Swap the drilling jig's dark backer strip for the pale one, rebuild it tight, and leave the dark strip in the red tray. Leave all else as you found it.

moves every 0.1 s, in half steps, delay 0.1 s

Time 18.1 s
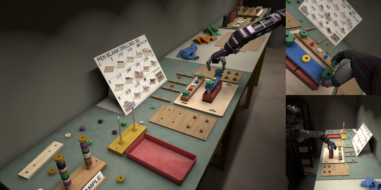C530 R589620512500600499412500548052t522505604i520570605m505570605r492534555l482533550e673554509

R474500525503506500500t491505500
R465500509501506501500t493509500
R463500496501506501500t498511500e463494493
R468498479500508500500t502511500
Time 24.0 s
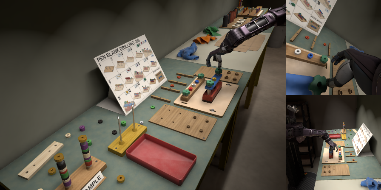C530 R588619521500600500447500585047t510511604i520569605m505570606r492534555l482532550e665552507

R526500504t504500500
R551498476t501498500e544488502
R541498446t499498500
R500498425
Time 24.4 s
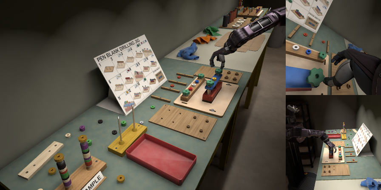C530 R594619520500600500448500586047t514510605i520569605m505570606r492534556l482533550e669552508

R473500435
R477500463
hold
R501498499
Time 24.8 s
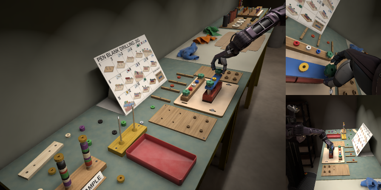C530 R591619510500600500448500585048t513509605i520569605m505570606r492534556l482533550e665550507

hold
hold
hold
hold
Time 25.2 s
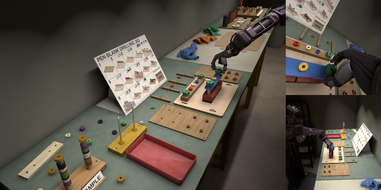C530 R592619510500600500448500585048t513509604i520569605m505570606r492534556l482533550e665550507

R499500499
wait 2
R498498496
hold
Rt500506500i500494500m500494499
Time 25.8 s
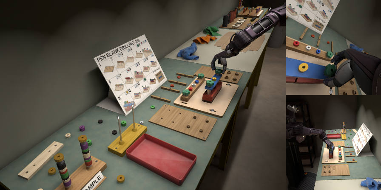C530 R591619510500600500448500585048t513509604i520569605m505570606r492534556l482533550e665550507

Rt500512500i500488500m500488499
R501500499t500512500i500488500m500488500
Rt500501500i500499500m500499500
Rt500505499i500499500m500498499r500500499l500500499
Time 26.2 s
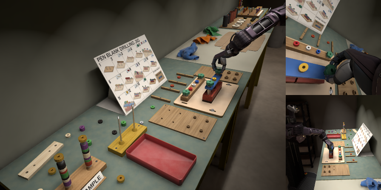C530 R591619510500600500448500585029t513518605i520559605m505561605r492534556l482533550e665550507

Rt500511497i499497499m500496498r500500497l500500498
R500500497501498501500t501515496i499493498m500492498l501500498
R500498497501480501500l501500498
R500498497500460500500i500494499m500491498r500500498l501501498e533498505
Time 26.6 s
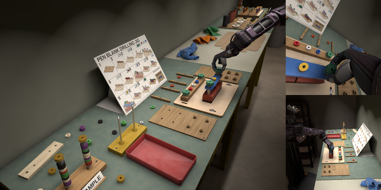C530 R592620510500600500447500585026t513521604i520558605m505561605r492534553l482533548e665550507

R500496497500448500500t500508499i500496500m500493499r500500498
R500496497500448500500r500500498l500500498
R500494497500466500500r499500498l500500498
R500492497t500509498i499497499m500494498r499500498
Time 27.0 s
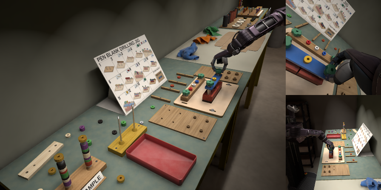C530 R592619510500600500424500565027t513520604i520558605m505561605r492534551l483533546e672551508

hold
Rr500501498l500501498
hold
hold
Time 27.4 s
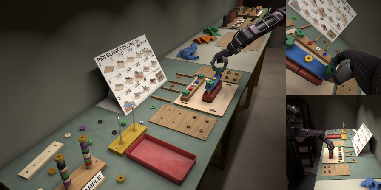C530 R592618510500600500420500560027t513520604i520558605m505561605r492534549l482534544e673551508

hold
Rr500501499l500501499
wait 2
R501492499
R501484499
R500472506
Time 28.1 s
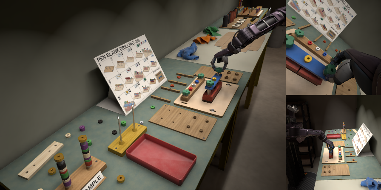C530 R592618510500600500420500560027t513520604i520558605m505561605r492536547l482535542e673551508

R501466517500498500500
R502478540
R505498561500496500500
R505522578e509522508
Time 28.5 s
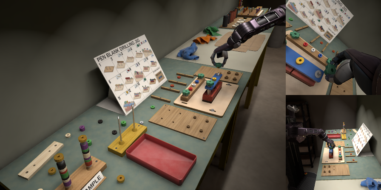C530 R592613515500600500420500559027t513520604i520558605m505561605r492536547l482535542e676549507

R504538588501496501500e506540514
R505550590501496501500t499511497i500496499m500493497e502558518
R507558587t499513496m500492497
R507562582500496500500t500514496i500495499
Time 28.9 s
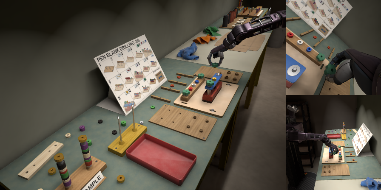C530 R593621533500600500418500557026t513520604i520558605m505560605r492536547l482535542e677557510

R507564576
R505562566503496500500
R503558554
R500550535
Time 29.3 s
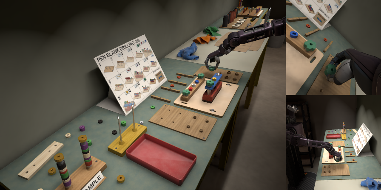C530 R595634548500600500416500555026t513520604i520557605m505561605r492536547l482535542e674568512

R501542520
R500530508
R500520500
hold
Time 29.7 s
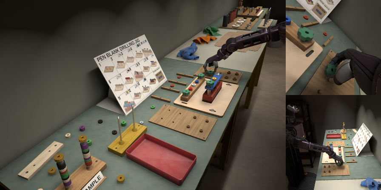C530 R595642553500600500416500555026t513520604i520557605m505561605r492536547l482535542e671575513

R500502497
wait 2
R500498497t501510498i499497499m500494498
R500496497t500503500i500499500m500498500
R500490497t500499500i500501500m500501500
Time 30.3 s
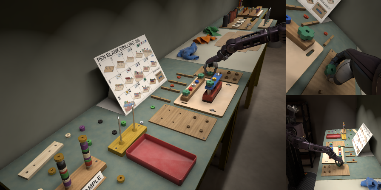C530 R595643553500600500416500555026t513520604i520557605m505561605r492536547l482535542e671575513

R500480497t500497500i500503500m500503500
R498464493t500496500i500505500m500505500e507476498
R496448486t500490500i500511500m500509500r500500503l500499503e507466498
R491436465500502500500t500492500m500506500r500499503e508454497
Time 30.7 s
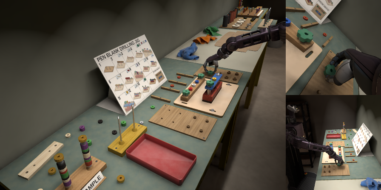C530 R595639553500600500416500555032t513517604i520560605m505564605r492536547l482535542e671573513

R484428446500506500500r500500504l501498505
R478428426500510500500r500500503l500499502
R474436412500510500500r500500503
R471444404500512500500l500500501
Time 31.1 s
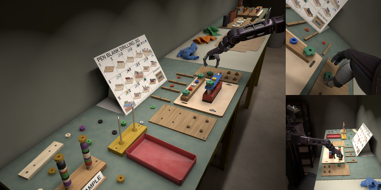C530 R592626543500600500419500558048t513509604i520569605m505570605r492535551l482533547e673563511

R469452400499512499500r500500502e478454486
R468458398499512499500e469454483
R468462395500512500500l500500501e464456481
R468468393500514500500r500499501l500500501e455462478
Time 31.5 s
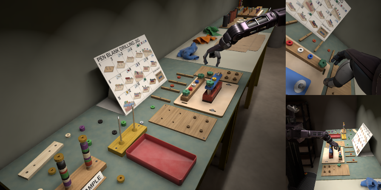C530 R587617526500600500423500564048t513509604i520570605m505570605r492535554l482533548e669553509

R468474393500514500500l500500501e448466474
R468478393499514499500l500500501e440468470
R468484393497512500500r500499501e436470466
R469492394499512501500l501500501
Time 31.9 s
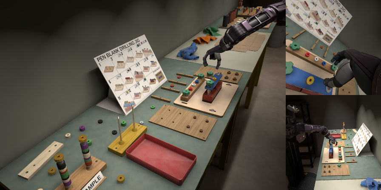C530 R580611505500600501429499571048t513509604i520570605m505570605r492534555l482533549e659546503

R471502401500512500500
R476518422500510500500
R483534444
R493542472500502500500
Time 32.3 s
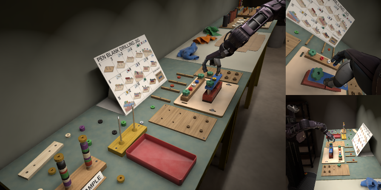C530 R574610485500600500435500576048t513509604i520570605m505570605r492533556l482533550e645543496

R499542489
R500534497e489514501
R499524499
R499512499
